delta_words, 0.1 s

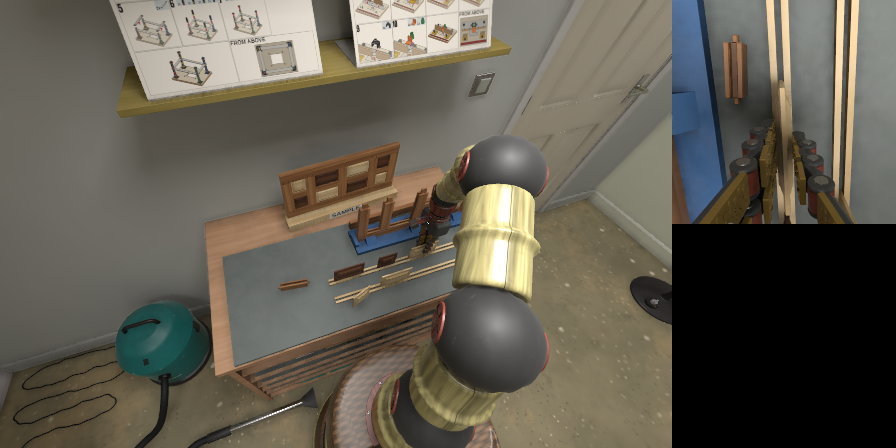R 321 871 571, 1 100 0, 32 -1 -95, 13. Camera 945, 0 79 61, 100 0 0

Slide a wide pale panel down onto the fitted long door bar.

R up 2 tipaway 0 close 6
